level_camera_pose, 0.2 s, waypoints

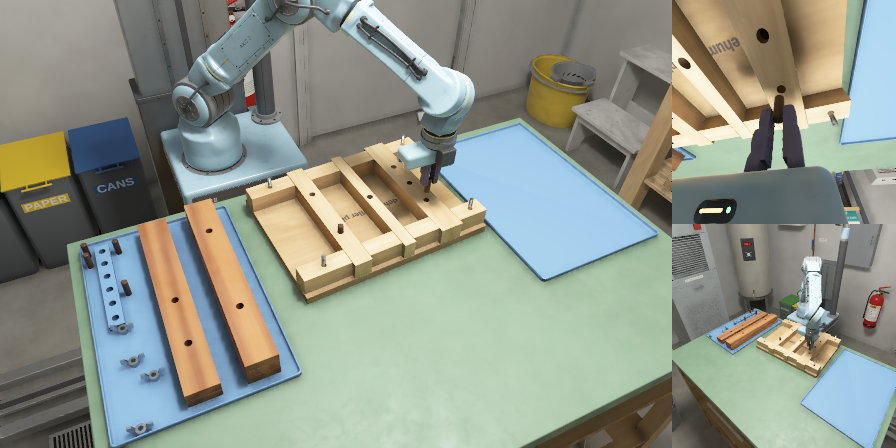R 197 703 869, -1 100 0, 91 1 41, 11. Base. Camera 821, 0 69 72, 100 0 0
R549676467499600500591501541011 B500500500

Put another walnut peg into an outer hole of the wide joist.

R549678467499600500591501541008
